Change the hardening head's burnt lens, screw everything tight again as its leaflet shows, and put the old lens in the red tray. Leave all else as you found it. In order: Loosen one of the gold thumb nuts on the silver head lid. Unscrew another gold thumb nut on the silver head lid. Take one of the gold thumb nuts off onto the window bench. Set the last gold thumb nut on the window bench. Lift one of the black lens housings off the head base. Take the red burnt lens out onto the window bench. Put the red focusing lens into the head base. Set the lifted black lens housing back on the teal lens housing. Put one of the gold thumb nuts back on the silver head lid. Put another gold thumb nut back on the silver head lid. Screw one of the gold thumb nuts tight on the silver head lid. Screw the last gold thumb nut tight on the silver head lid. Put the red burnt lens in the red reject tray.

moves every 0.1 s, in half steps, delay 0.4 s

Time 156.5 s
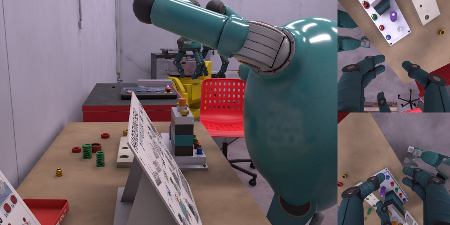C513 R540534585500600500591500459034t500474645i512525647m488525647e594501631 L516536572499600500416500554033t500526645i512475646m488475647e484480506

L488506496t500509500i500491500m500491500
L472514490t500511500i500490500m500490500
L452526483m500491500
L435536476t500504500
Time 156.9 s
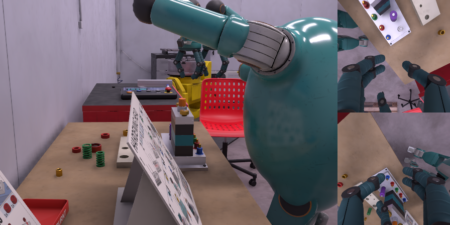C513 R540534585500600500591500459034t500474645i512525647m488525647e594501631 L516536572499600500416500554033t500526645i512475646m488475647e484480505

L423542472500502500500
L416544471
L416546471
L416546471
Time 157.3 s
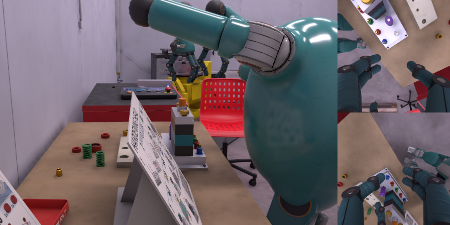C513 R540534585500600500591500459034t500474645i512525647m488525647e594501631 L509540569500600500416500554052t500535645i512466646m488466647e482482502

L414546470
L416546471
L416546471502502501500
L417546470
